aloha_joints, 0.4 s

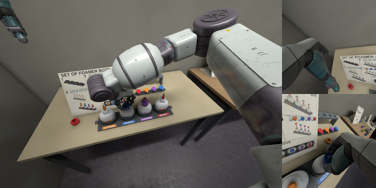R joints 129 21 -112 118 75 -102 154, 606 -20 121, 1 1 -100, 53 -84 -1, 40, tips 22 28 153, 34 87 154, 9 89 154. L joints -4 131 52 107 91 -83 79, 700 300 501, -2 0 -100, -85 -52 1, 119, tips 21 14 152, 30 -130 154, 6 -130 154. Torso joints 439. Base. Head -14 44. Camera 215 -20 578, 70 -18 -69, -25 -97 0
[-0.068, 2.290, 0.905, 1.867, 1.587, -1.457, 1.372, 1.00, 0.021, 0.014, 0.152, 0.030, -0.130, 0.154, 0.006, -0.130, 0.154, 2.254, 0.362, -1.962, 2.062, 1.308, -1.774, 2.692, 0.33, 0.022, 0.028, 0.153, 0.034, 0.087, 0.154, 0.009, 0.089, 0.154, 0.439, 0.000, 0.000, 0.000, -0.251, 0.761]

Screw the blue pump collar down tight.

[-0.067, 2.291, 0.906, 1.866, 1.588, -1.457, 1.372, 1.00, 0.021, 0.014, 0.152, 0.030, -0.130, 0.154, 0.006, -0.130, 0.154, 2.272, 0.337, -1.979, 2.026, 1.379, -1.778, 2.746, 0.35, 0.022, 0.027, 0.153, 0.034, 0.088, 0.154, 0.009, 0.090, 0.154, 0.438, 0.000, 0.000, 0.000, -0.251, 0.761]
